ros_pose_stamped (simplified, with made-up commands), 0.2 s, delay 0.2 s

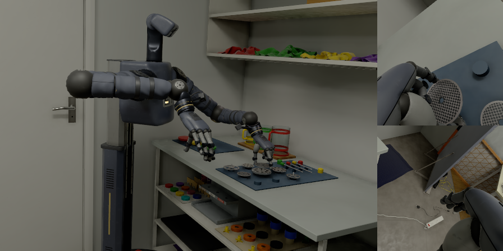R 399 -440 240, 0 0 -100, 87 -50 0, 96, tips 15 -12 123, 21 106 124, 4 106 125, -13 107 122, -28 104 102. L 552 127 72, 1 0 -100, -86 52 0, 47, tips 15 -8 124, 15 -97 125, 6 -44 71, -10 -40 63, -21 -39 57. Base. Camera 725 -1649 565, -28 94 -19, 95 30 5
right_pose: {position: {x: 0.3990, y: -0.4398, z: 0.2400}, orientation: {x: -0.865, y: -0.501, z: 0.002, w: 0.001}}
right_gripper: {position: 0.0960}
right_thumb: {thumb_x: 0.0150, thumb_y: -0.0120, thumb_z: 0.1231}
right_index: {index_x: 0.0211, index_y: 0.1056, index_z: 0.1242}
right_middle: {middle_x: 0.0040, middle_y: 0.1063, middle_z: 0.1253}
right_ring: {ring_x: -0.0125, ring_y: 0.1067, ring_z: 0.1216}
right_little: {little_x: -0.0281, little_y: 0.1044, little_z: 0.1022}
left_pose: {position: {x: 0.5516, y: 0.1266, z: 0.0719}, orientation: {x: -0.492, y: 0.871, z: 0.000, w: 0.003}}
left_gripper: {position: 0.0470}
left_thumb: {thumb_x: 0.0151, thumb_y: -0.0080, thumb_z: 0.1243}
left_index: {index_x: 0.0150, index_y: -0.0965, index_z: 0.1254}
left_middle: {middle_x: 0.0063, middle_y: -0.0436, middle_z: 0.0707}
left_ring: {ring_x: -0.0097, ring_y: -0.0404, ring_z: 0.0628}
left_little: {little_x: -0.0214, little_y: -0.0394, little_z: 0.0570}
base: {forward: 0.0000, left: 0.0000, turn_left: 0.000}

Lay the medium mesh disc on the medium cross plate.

right_pose: {position: {x: 0.3989, y: -0.4398, z: 0.2402}, orientation: {x: -0.865, y: -0.501, z: 0.002, w: 0.001}}
left_pose: {position: {x: 0.4910, y: 0.1462, z: 0.0864}, orientation: {x: -0.273, y: 0.962, z: -0.002, w: 0.001}}
left_gripper: {position: 0.0321}
left_thumb: {thumb_x: 0.0151, thumb_y: -0.0110, thumb_z: 0.1243}
left_index: {index_x: 0.0150, index_y: -0.0934, index_z: 0.1255}
left_middle: {middle_x: 0.0063, middle_y: -0.0435, middle_z: 0.0712}
left_ring: {ring_x: -0.0098, ring_y: -0.0405, ring_z: 0.0626}
left_little: {little_x: -0.0207, little_y: -0.0393, little_z: 0.0578}
